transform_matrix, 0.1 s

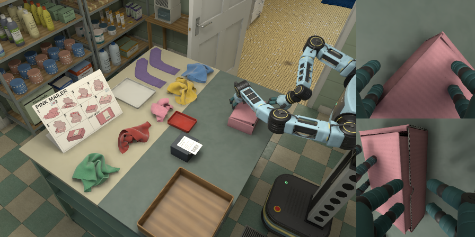R 418 -20 117, 55 0 -83, -83 -1 -55, 29, tips 19 -23 131, 19 22 131, -19 22 131, -19 -24 131. L 597 -28 83, 6 -47 -88, -69 -66 30, 90, tips 18 53 131, 19 -53 131, -19 -53 131, -19 54 131. Base. Camera 327 1227 1233, 34 -60 -73, -87 -50 1
right matrix: 0.005 -0.834 0.552 0.418 -1.000 -0.006 -0.001 -0.020 0.004 -0.552 -0.834 0.117; gripper: 0.029; thumb: 0.019 -0.023 0.131; index: 0.019 0.022 0.131; middle: -0.019 0.022 0.131; ring: -0.019 -0.024 0.131
left matrix: 0.719 -0.693 0.058 0.597 -0.594 -0.655 -0.466 -0.028 0.361 0.301 -0.883 0.083; gripper: 0.090; thumb: 0.018 0.053 0.131; index: 0.019 -0.053 0.131; middle: -0.019 -0.053 0.131; ring: -0.019 0.054 0.131
base: 0.000 0.000 0.000

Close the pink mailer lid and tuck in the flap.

right matrix: 0.005 -0.883 0.470 0.420 -1.000 -0.003 0.005 -0.019 -0.003 -0.470 -0.883 0.142; thumb: 0.019 -0.022 0.131; middle: -0.019 0.023 0.131; ring: -0.019 -0.023 0.131
left matrix: 0.685 -0.727 0.057 0.594 -0.665 -0.655 -0.358 -0.030 0.297 0.207 -0.932 0.075; ring: -0.019 0.051 0.131
